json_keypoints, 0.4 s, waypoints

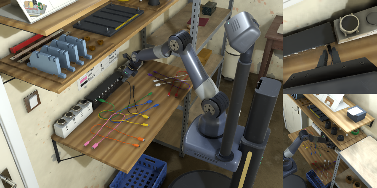R 677 -113 973, 48 0 -88, -1 -100 0, 18. Base. Camera -216 1255 2085, 39 -69 -60, -88 -48 -1
{"arm": {"points": [619.9, -112.8, 1078.3, 677.6, -94.3, 972.9, 677.2, -132.2, 972.9]}, "base": [0.0, 0.0, 0.000]}

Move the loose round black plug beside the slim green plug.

{"arm": {"points": [606.6, -102.7, 1105.2, 661.4, -95.5, 997.0, 652.8, -132.3, 996.8]}}
